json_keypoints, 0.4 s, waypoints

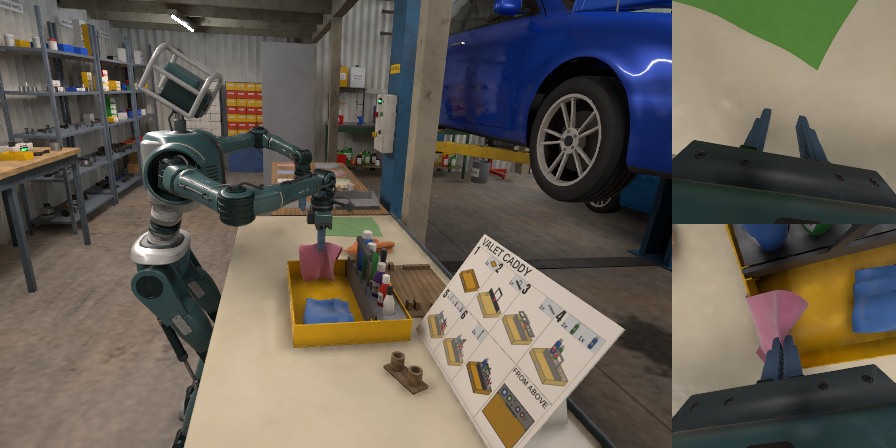R 471 -287 127, 0 1 -100, 1 -100 -1, 3. L 455 196 115, 0 -1 -100, 10 -99 1, 36. Base. Camera 306 -1448 588, 17 93 -31, 99 -16 4
{"right": {"points": [471.0, -288.2, 246.8, 471.0, -275.4, 126.9, 471.2, -298.7, 126.7]}, "left": {"points": [455.0, 196.8, 234.8, 457.7, 168.0, 115.0, 452.1, 223.7, 114.6]}, "base": [0.0, 0.0, 0.000]}

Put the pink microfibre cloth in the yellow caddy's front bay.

{"right": {"points": [473.2, -407.5, 181.8, 472.7, -352.0, 74.9, 472.8, -371.1, 67.0]}, "left": {"points": [455.1, 197.0, 234.8, 457.7, 168.1, 115.0, 452.1, 223.8, 114.5]}, "base": [0.0, 0.2, 0.000]}
